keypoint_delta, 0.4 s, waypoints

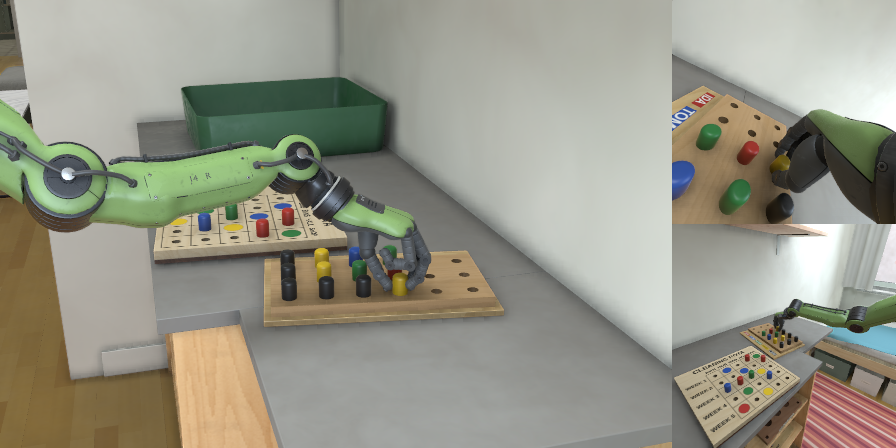R 83 453 992, 22 97 -3, 97 -22 -13, 17, tips 15 30 124, 24 62 126, 6 62 125, -10 40 66. Base. Camera 1299, 0 35 94, 100 1 0

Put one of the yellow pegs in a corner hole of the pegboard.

R500484500516496498484503502t501508498i499494499m500496499r500500496 B500500500
